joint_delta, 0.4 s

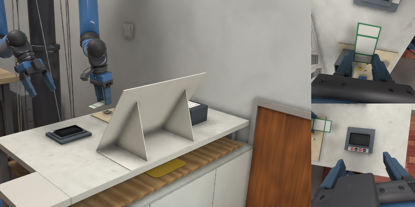R joints -16 1 107 15 -79 -26, 511 -32 174, 39 37 -84, 69 -73 0, 94. L joints -5 15 86 -8 -104 118, 516 210 119, -5 14 -99, -90 -43 -2, 44. Torso joints 815. Base. Camera 1901 -63 562, -90 32 -31, 33 94 4

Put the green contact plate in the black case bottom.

R500500500501500500500 L373607279470600639494 B500500500
